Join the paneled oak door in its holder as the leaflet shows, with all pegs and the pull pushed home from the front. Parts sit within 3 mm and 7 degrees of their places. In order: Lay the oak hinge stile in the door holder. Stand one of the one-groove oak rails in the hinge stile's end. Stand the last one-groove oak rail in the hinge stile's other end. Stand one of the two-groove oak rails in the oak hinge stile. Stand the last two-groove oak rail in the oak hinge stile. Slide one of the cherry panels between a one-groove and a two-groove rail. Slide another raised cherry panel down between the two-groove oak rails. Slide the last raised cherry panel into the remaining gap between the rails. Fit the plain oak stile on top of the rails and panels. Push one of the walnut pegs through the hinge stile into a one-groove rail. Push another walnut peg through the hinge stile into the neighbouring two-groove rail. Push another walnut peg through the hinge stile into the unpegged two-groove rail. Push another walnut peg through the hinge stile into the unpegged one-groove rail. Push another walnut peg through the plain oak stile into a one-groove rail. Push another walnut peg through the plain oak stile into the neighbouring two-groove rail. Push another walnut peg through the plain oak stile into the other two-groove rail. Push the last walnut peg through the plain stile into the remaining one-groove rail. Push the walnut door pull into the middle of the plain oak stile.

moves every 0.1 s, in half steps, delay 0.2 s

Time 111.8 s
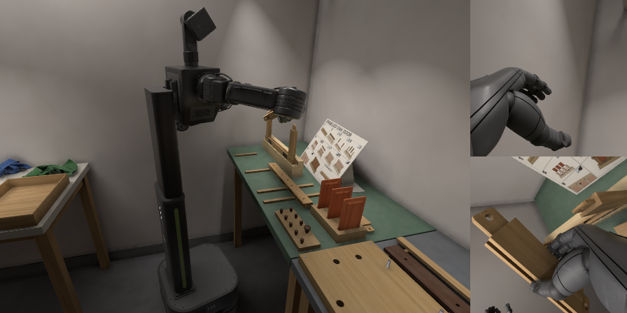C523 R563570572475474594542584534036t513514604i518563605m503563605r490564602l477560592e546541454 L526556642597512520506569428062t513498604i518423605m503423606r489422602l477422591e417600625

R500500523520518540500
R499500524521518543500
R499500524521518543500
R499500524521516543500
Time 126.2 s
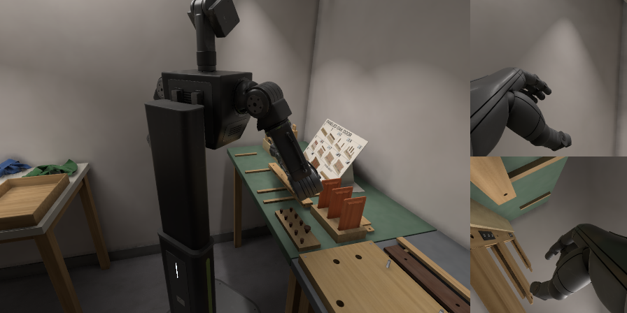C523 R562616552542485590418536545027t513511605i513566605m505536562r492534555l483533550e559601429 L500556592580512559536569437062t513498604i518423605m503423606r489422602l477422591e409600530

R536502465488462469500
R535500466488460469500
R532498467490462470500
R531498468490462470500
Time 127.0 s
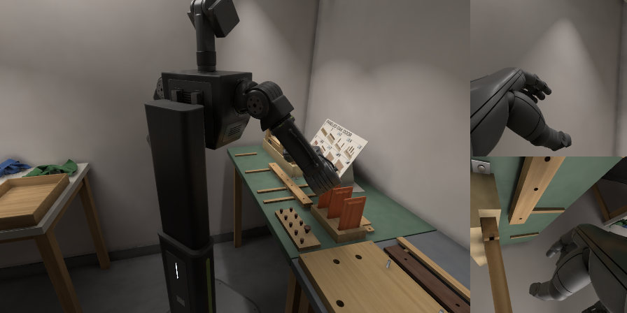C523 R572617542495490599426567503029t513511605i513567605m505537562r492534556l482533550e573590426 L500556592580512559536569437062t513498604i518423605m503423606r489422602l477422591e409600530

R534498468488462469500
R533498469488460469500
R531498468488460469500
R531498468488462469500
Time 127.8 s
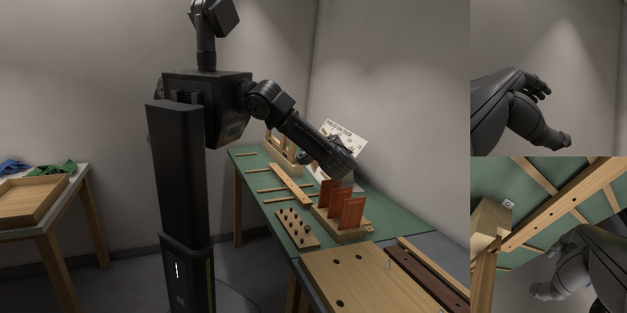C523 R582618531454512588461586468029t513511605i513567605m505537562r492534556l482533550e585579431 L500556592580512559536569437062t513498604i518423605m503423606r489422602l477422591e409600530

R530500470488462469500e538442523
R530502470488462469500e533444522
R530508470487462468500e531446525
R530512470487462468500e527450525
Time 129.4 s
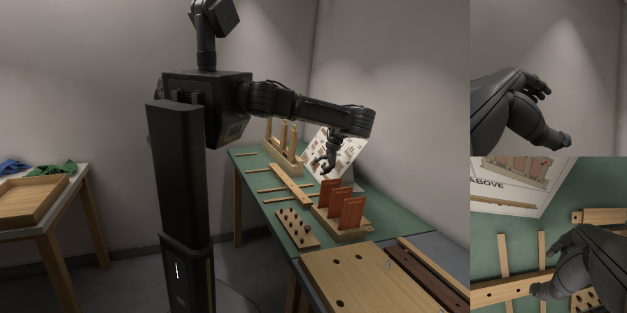C523 R600627511434572521559567455029t513511605i513567605m505537562r492534556l482533550e599550444 L500556591580512559536569438062t513498604i518423605m503423606r489422602l477422591e409600530

R520516473488462469500e504466521
R521514471488464469500e504474515
R521514471488464469500
R521516471488462469500
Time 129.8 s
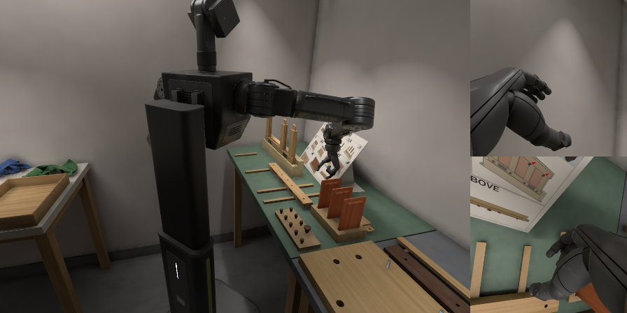C523 R605631506445584502579552467029t513511605i513567605m505537562r492534556l482533550e600544446 L500556592580512559536569437062t513498604i518423605m503423606r489422602l477422591e409600530

R521518471488462469500
R520518470488462469500
R520518470488462469500
R520518470488462469500
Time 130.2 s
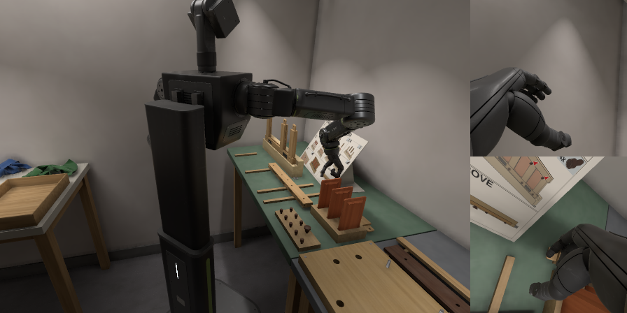C523 R609634500462592486592535482029t513511605i513567605m505537562r492534556l482533550e600543447 L500556591580512559536569438062t513498604i518423605m503423606r489422602l477422591e409601530

R521518468489460467500
R521518468489460467500
R520520470490462470500
R517522470489466472500
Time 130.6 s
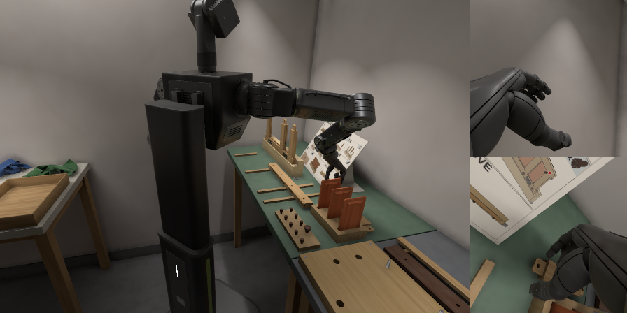C523 R614637495484595474598517502029t513511605i513567605m505537562r492534556l482533550e600544446 L500556592580512559536569437062t513498604i518423605m503423606r489422602l477422591e409601530

R515530474492472477500
R511538478493478482500
R508540483
R503536490499494494500
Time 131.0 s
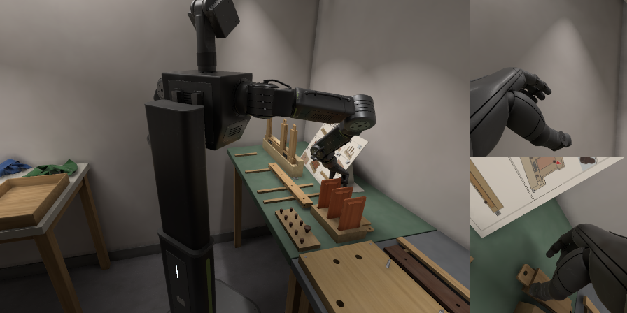C523 R618642490504595468598503520029t513511605i513567605m505537562r492534556l482533550e599547445 L500556591580512559536569437062t513498604i518423605m503423606r489422602l477422591e409601530

R500524493
hold
hold
hold
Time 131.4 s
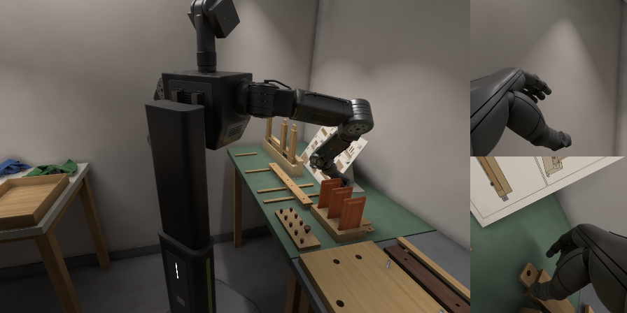C523 R619647489508594467597500524029t513511605i513567605m505537562r492534556l482533550e599549447 L500556592580512559536569437062t513498604i518423605m503423606r489422602l477422591e409601530

hold
R497504498
R498510496
R499518492
R500526490
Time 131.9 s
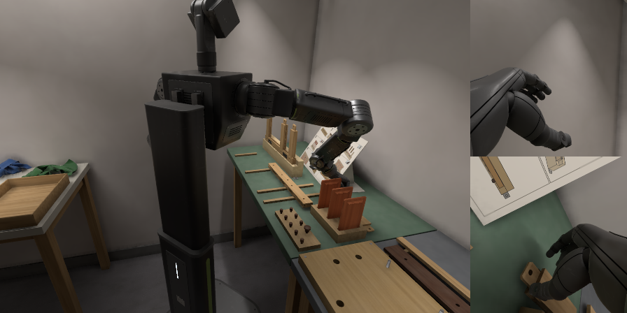C523 R619648488508594467597500524029t513511605i513567605m505537562r492534556l482533550e599550447 L500556592580512559536569437062t513498604i518423605m503423606r489422602l477422591e409601530

R500530487
R500532487
R498528489
R499520492
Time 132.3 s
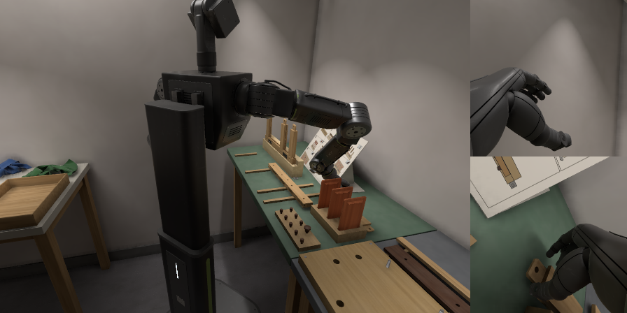C523 R619654487508594467597500524029t513511605i513567605m505537562r492534556l482533550e598553448 L500556591580512559536569437062t513498604i518423605m503423606r489422602l477422591e409601530

R499512494
hold
hold
Rt500503500i500497500
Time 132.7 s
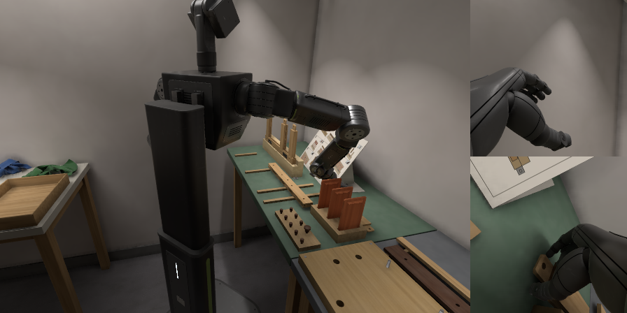C523 R619656486508594467597500524029t513511605i513567605m505537562r492534556l482533550e597554448 L500556592580512559536569437062t513498604i518423605m503423606r489422602l477422591e409601530

Rt500505500i500495500
Rt500505500i500495500
Rt500505500i500495500
Rt500504500i500495500
Rt500504500i500495500
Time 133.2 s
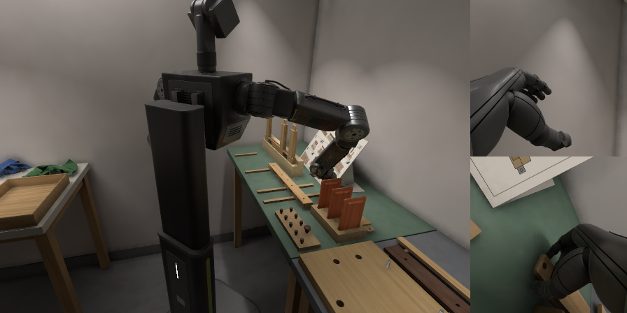C523 R619656486508594467597500524022t513515605i513563605m505537562r492534556l482533550e597554448 L500556592580512559536569437062t513498604i518423605m503423606r489422602l477422591e409601530

Rt500504500i500495500
Rt500505500i500494500
Rt500503499i500496499
Rt500509498i501490497m500500498r500500498l500500499
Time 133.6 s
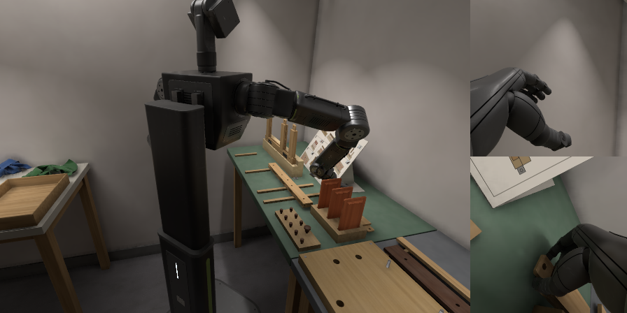C523 R619656486508594467597500524016t513519605i513558606m505537562r492534556l482533550e597554448 L500556592580512559536569437062t513498604i518423605m503423606r489422602l477422591e409601530

Rt501516496i502484495m500500497l500500498
Rt502519495i503482495r500500497l501500498
Rt502520495i503482495m500500497l501500498
Rm500500497r500500498l501500498
Ri502482494r500500498l500500498
Rm500500497r500500498l500500498
hold
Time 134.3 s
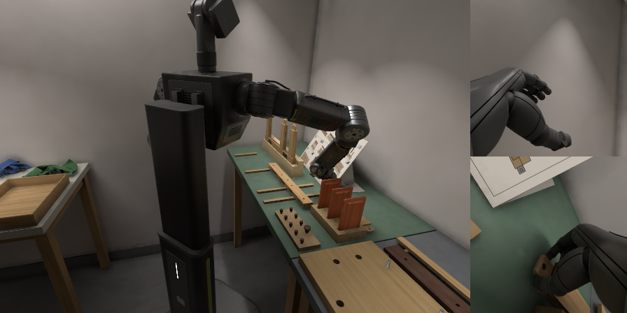C523 R619656486508594467597500524014t513520605i513557606m505537557r492534552l482533547e597554448 L500556591580512559536569437062t513498604i518423605m503423606r489422602l477422591e409601530

Rm500500498r500500498l500500498
Rm500500498r500500498
R503498500
R510498500
R523498502m500501499r500501498l500501499
R536496505
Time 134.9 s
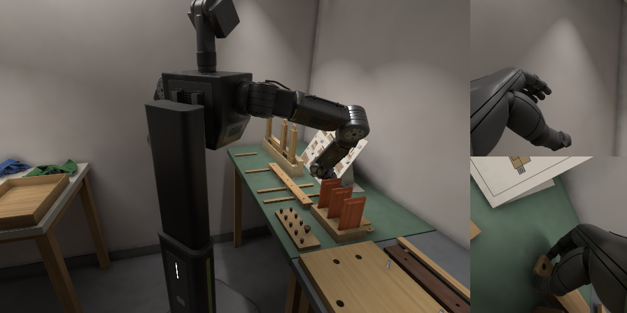C523 R620656486508594467597500524014t513520605i513557605m505537554r492533549l482533544e597554448 L500556591580512559536569437062t513498604i518423605m503423606r489422602l477422591e409601530

R547496507
R554496508
R557496507
R558496506503500500500t500519494r499501499l500501499
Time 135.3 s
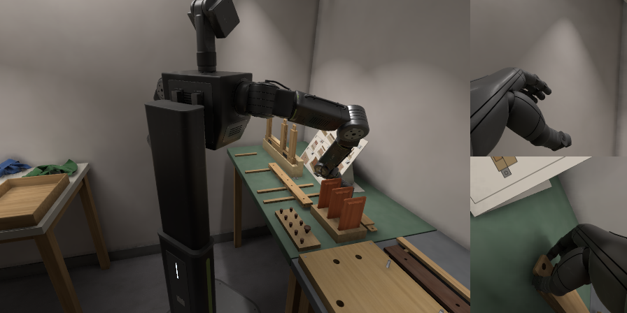C523 R627656487508594467597500524015t514520605i513557605m505538553r492534548l482534543e597554449 L500556592580512559536569437062t513498604i518423605m503423606r489422602l477422591e409601530

R556496505507500500500
R557496500512500501500
R558496499518500503500
R560496497522500504500
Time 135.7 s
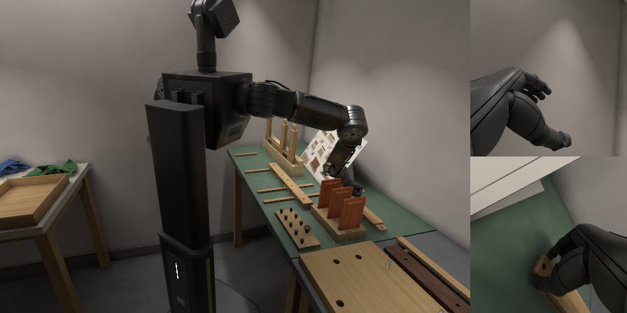C523 R636656488507595469597500523015t514520605i513557605m505538553r491535547l482535543e597555450 L500556592580512559536569437062t513498604i518423605m503423606r489422602l477422591e409601530

R558496496525500503500
R558496496525500503500
R558496496522500504500
R558496499522500504500
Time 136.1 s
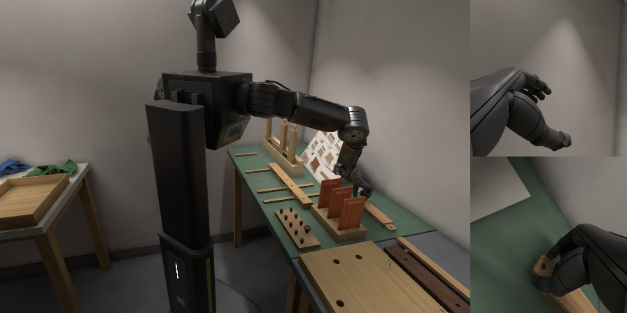C523 R646656488504598481597500523015t514520604i513557605m505538553r491535547l482535543e597555447 L500556591580512559536569437062t513498604i518423605m503423606r489422602l477422591e409601530

R550498500519500504500
R540498500516500502500
R527496500512500501500
hold
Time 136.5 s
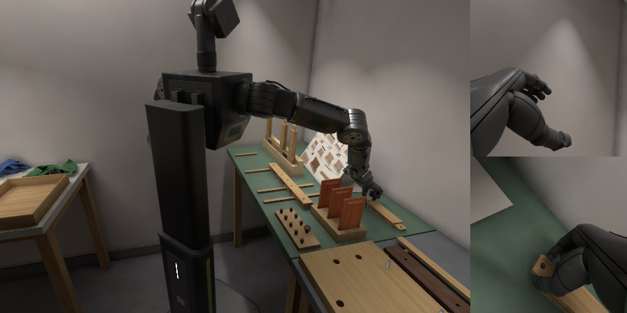C523 R655656489501600492597500523015t514520604i513557605m505538553r491535547l482535543e597557447 L500556591580512559536569437062t513498604i518423605m503423606r489422602l477422591e409601530

hold
hold
hold
hold
hold
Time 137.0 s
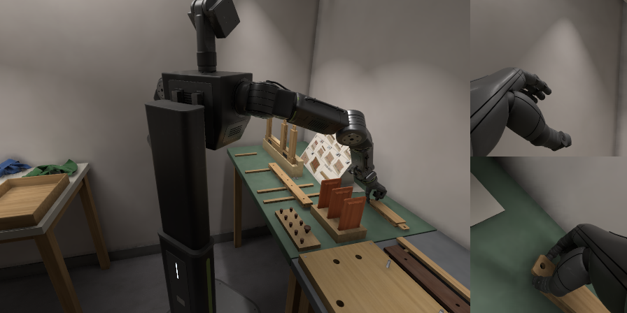C523 R657656489501600495597500523015t514520604i513557605m505538553r491535547l482535543e596558448 L500556591580512559536569437062t513498604i518423605m503423606r489422602l477422591e409601530

R496498499
Rt499518495r500501500
hold
R496496499
hold
R497496500
R497498500
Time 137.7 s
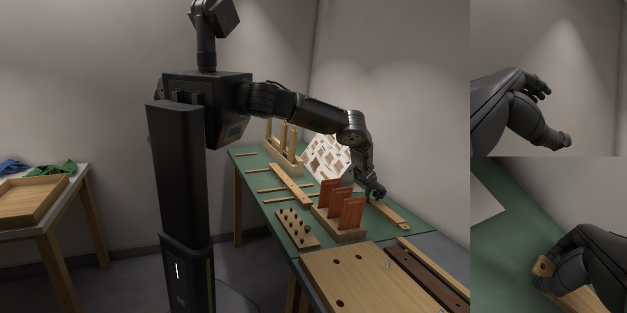C523 R657655489501600495597500523015t513520604i513557605m505538553r491536547l482535542e596558447 L500556591580512559536569437062t513498604i518423605m503423606r489422602l477422591e409601530

Rt500514496i502486496
Rt500505499i501495499
Rt500499500i500501500
Rt500499500
Rt500498500i500502500
Rt500498500i500502500
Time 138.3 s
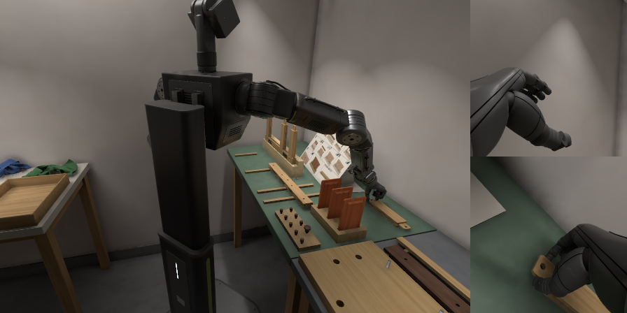C523 R657656489501600495597500523018t512518605i513559606m505538553r491536547l482535542e596558448 L500556591580512559536569437062t513498604i518423605m503423606r489422602l477422591e409601530

Rt500495500i500506500m500500501r500499501l500500501
Rt500493500i500508500m500499505
Rm500500505r500498505l500499503
Rt500497500m500500505r500499504l501498505
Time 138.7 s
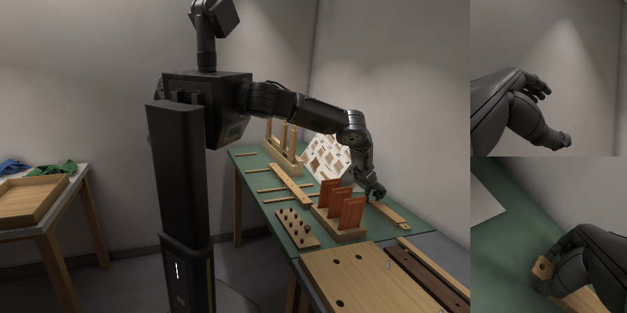C523 R657656489501600495597500523024t512514605i513564606m505537554r491535548l481535543e596558448 L500556591580512559536569438062t513498604i518423605m503423606r489422602l477422591e409601530

Rm500500505
Rr500501503l500500502
Rr500501503l500500501
Rm500500501l500500501
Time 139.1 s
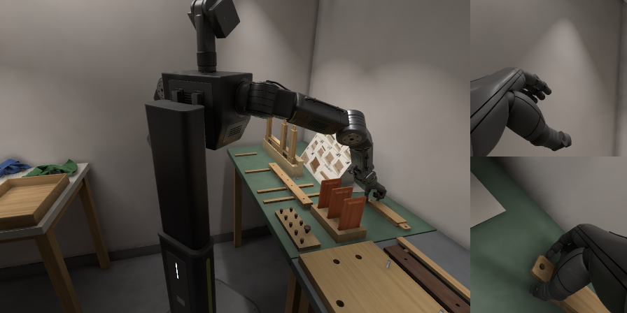C523 R657656489501600495597500523029t512511605i513568606m505537561r491534552l482533548e596558448 L500556591580512559536569437062t513498604i518423605m503423606r489422602l477422591e409601530

Rr500500502l501499502
Rl500500501
Rr500499501l500500501
R497490498l500500501
R497480498
R497464498
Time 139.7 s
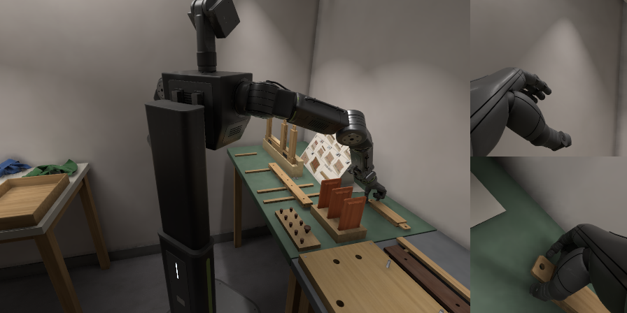C523 R657655489501600495597500523029t512511605i513568606m505537562r491534555l482533550e596558447 L500556591580512559536569437062t513498604i518423605m503423606r489422602l477422591e409601530

R498448493e509470464
R502442474503500500500
R509442447504500501500
R516450415506502502500
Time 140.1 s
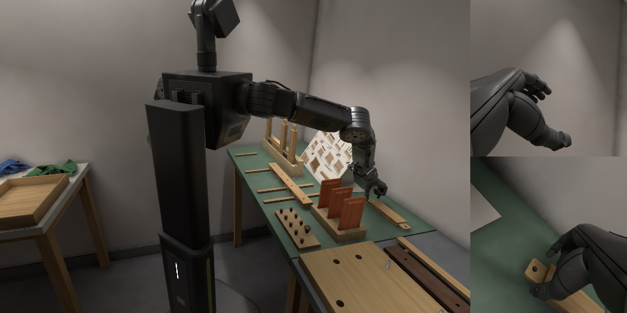C523 R657649488501600495597500523029t512511605i513568606m505537562r491534555l482533550e598553442 L500556592580512559536569437062t513498604i518423605m503423606r489422602l477422591e409600530

R520458393509502502500
R518468396509502502500
R514476418
R507484450
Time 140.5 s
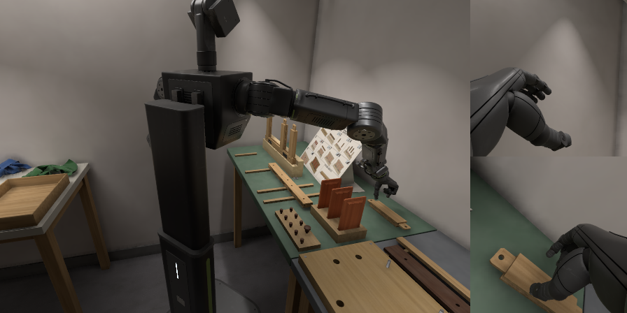C523 R660641473501600499598499522029t512511605i513568606m505537562r491534555l482533550e598547428 L500556591580512559536569438062t513498604i518423605m503423606r489422602l477422591e409600530

hold
R499496492
hold
R497498498
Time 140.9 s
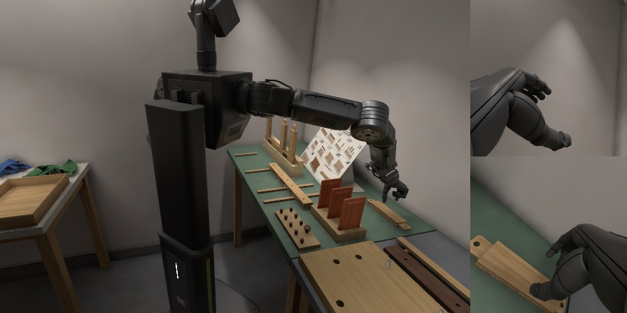C523 R661640467500600501598499522029t512511605i513568606m505537562r491534555l482533550e597546423 L500556591580512559536569437062t513498604i518423605m503423606r489422602l477422591e409600530

hold
Ri500501500m500500501
Rt500495501i501507501m499500510r500500503l501500501
Rt500487501i503512501m498512530r500501521l501498511
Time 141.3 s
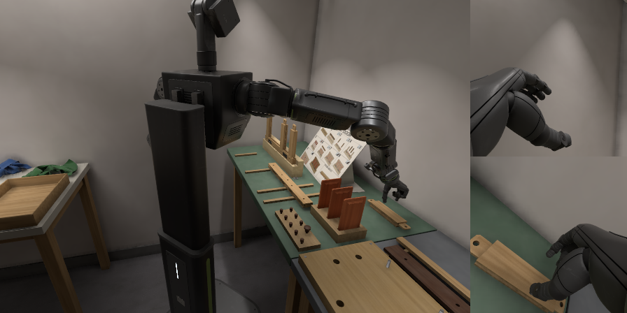C523 R661640467500600501598499522029t512511605i513568606m505537562r491534555l482533550e597546423 L500556591580512559536569438062t513498604i518423605m503423606r489422602l477422591e409600530

Rt500482499i504518499m498531539r498522543l500508532
Rt501484498i504515498m499549532r497547543l496535539
Rm500537516r497548527l493552526
Rm500523503r500534506l494547506
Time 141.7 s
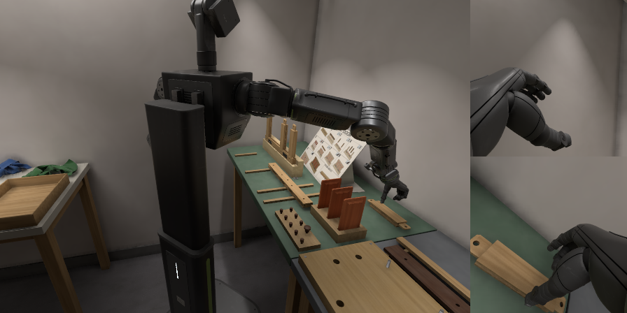C523 R661640467500600501598499522067t512494605i516586605m503563602r489551597l482539581e597546423 L500556591580512559536569437062t513498604i518423605m503423606r489422602l477422591e409600530

Rm500511499r501518498l498526494
Rt500499500r501510498l500510495
hold
R497500500t500509501i500495501m500494500r500495500l500495502
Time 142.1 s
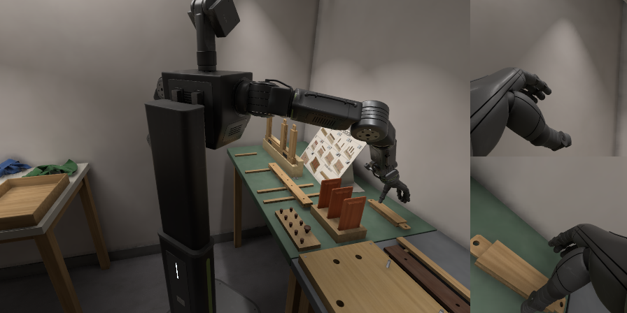C523 R661640467500600501598499522081t513490603i517588605m503588605r489588602l477584588e597546423 L500556591580512559536569438062t513498604i518423605m503423606r489422602l477422591e409600530

R497504500t500512501i500489500m500488500r500488500l500495502
R497512500t500508501i500490500l500495502
R497524500t499505500m500495500r500496500l499499501
R497530500m500498500r500498500
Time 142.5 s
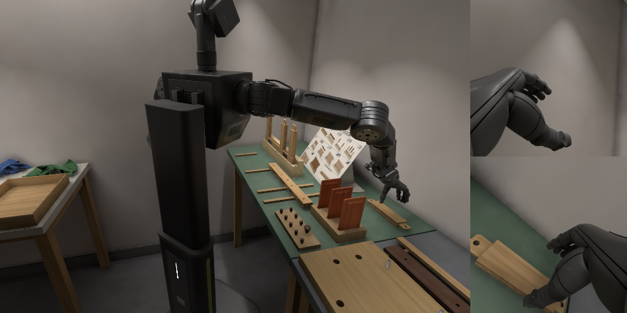C523 R661641467500600501598499522066t513500605i517577606m503579605r490579602l478578591e597546424 L500556591580512559536569438062t513498604i518423605m503423606r489422602l477422591e409600530

R497528500t500506500
R496518499t500501500
R496508499
hold
